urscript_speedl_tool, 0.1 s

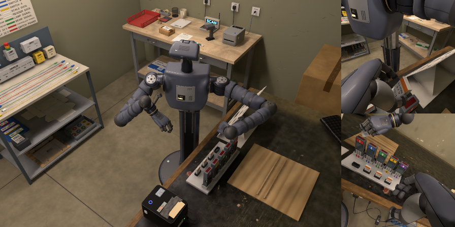R -71 1215 1245, 13 99 9, 77 -5 -64, 26, tips 15 26 124, 24 67 125, 6 67 125, -10 40 66, -21 39 59. L 321 1260 1267, 47 79 39, 60 4 -80, 19, tips 15 -23 124, 15 -68 125, 6 -45 63, -10 -43 56, -22 -41 51. Base. Camera 2362, -3 66 75, 100 4 0

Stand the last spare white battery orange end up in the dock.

speedl(in_tool([0.000, 0.000, 0.000, 0.00, 0.00, 0.00]), a=5) # right
rq_move(186) # right
set_thumb([0.000, 0.000, 0.000]) # right
set_index([0.000, 0.000, 0.000]) # right
set_middle([0.000, 0.000, 0.000]) # right
set_ring([0.000, 0.000, 0.000]) # right
set_little([0.000, 0.000, 0.000]) # right
speedl(in_tool([-0.114, -0.174, -0.054, -0.71, 0.40, 0.82]), a=5) # left
rq_move(245) # left
set_thumb([0.000, 0.000, 0.000]) # left
set_index([0.000, 0.000, 0.000]) # left
set_middle([0.000, 0.000, 0.000]) # left
set_ring([0.000, 0.000, 0.000]) # left
set_little([0.000, 0.000, 0.000]) # left
set_base([0.000, 0.000, 0.00])
